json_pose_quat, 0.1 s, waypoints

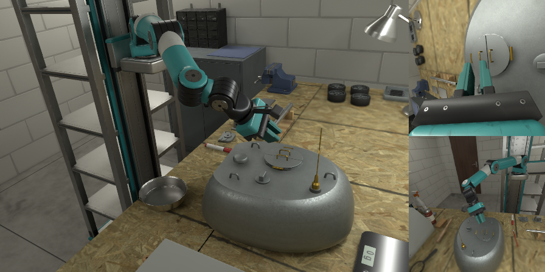R 836 -347 1113, 51 48 -72, 10 -86 -50, 13. Camera 1098 -1082 1529, -48 74 -47, 86 51 -8
{"arm": {"position": [0.836, -0.347, 1.113], "rotation": [0.264, -0.926, 0.022, -0.269], "gripper": 0.013}}

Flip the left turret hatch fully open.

{"arm": {"position": [0.851, -0.333, 1.089], "rotation": [0.263, -0.927, 0.022, -0.267]}}
